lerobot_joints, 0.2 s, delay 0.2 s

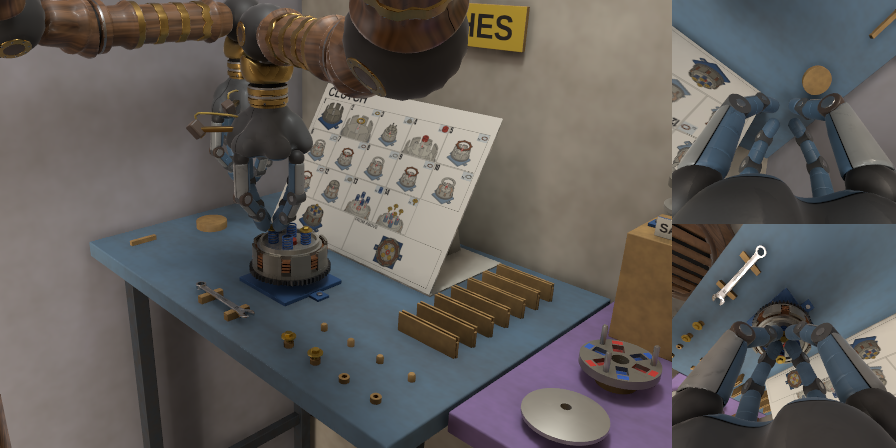R joints -36 54 -54 51 41 -90 68, 500 405 933, 0 0 -100, 99 13 0, 12, tips 0 -16 179, 16 0 179, 0 15 178, -16 0 179. L joints 78 55 -82 79 53 -90 -5, 614 642 933, 0 0 -100, -100 6 0, 26, tips 0 23 179, 23 0 179, 0 -23 179, -23 0 179. Torso joints 516. Base. Camera -72 -396 1307, 62 70 -36, 75 -66 1
{"right_j1.pos": -36.3, "right_j2.pos": 54.1, "right_j3.pos": -54.3, "right_j4.pos": 50.9, "right_j5.pos": 40.8, "right_j6.pos": -89.7, "right_j7.pos": 67.7, "right_grip.pos": 6, "right_thumb_x.pos": 0.0, "right_thumb_y.pos": -16.0, "right_thumb_z.pos": 178.6, "right_index_x.pos": 15.9, "right_index_y.pos": 0.2, "right_index_z.pos": 178.8, "right_middle_x.pos": -0.2, "right_middle_y.pos": 15.2, "right_middle_z.pos": 178.4, "right_ring_x.pos": -16.4, "right_ring_y.pos": 0.0, "right_ring_z.pos": 178.8, "left_j1.pos": 77.9, "left_j2.pos": 54.7, "left_j3.pos": -81.6, "left_j4.pos": 79.4, "left_j5.pos": 53.4, "left_j6.pos": -90.4, "left_j7.pos": -4.6, "left_grip.pos": 13, "left_thumb_x.pos": 0.0, "left_thumb_y.pos": 22.8, "left_thumb_z.pos": 179.1, "left_index_x.pos": 23.4, "left_index_y.pos": 0.2, "left_index_z.pos": 178.8, "left_middle_x.pos": 0.0, "left_middle_y.pos": -22.9, "left_middle_z.pos": 178.8, "left_ring_x.pos": -23.2, "left_ring_y.pos": 0.3, "left_ring_z.pos": 178.7, "t1.pos": 516.0, "forward.pos": 0.0, "left.pos": 0.0, "turn_left.pos": 0.0}

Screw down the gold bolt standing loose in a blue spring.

{"right_j1.pos": -34.6, "right_j2.pos": 56.3, "right_j3.pos": -60.9, "right_j4.pos": 50.7, "right_j5.pos": 46.5, "right_j6.pos": -87.6, "right_j7.pos": 23.6, "right_grip.pos": 6, "right_thumb_x.pos": 0.0, "right_thumb_y.pos": -15.7, "right_thumb_z.pos": 179.4, "right_index_x.pos": 16.0, "right_index_y.pos": 0.3, "right_index_z.pos": 178.8, "right_middle_x.pos": -0.2, "right_middle_y.pos": 16.2, "right_middle_z.pos": 178.4, "right_ring_x.pos": -16.5, "right_ring_y.pos": 0.1, "right_ring_z.pos": 178.8, "left_j1.pos": 77.9, "left_j2.pos": 54.7, "left_j3.pos": -81.6, "left_j4.pos": 79.3, "left_j5.pos": 53.4, "left_j6.pos": -90.3, "left_j7.pos": -4.6, "left_grip.pos": 14, "left_thumb_x.pos": 0.0, "left_thumb_y.pos": 22.5, "left_thumb_z.pos": 178.7, "left_index_x.pos": 23.5, "left_index_y.pos": 0.2, "left_index_z.pos": 178.6, "left_middle_x.pos": 0.0, "left_middle_y.pos": -23.3, "left_middle_z.pos": 178.9, "left_ring_x.pos": -22.8, "left_ring_y.pos": 0.3, "left_ring_z.pos": 178.7, "t1.pos": 517.2, "forward.pos": 0.0, "left.pos": 0.0, "turn_left.pos": 0.0}
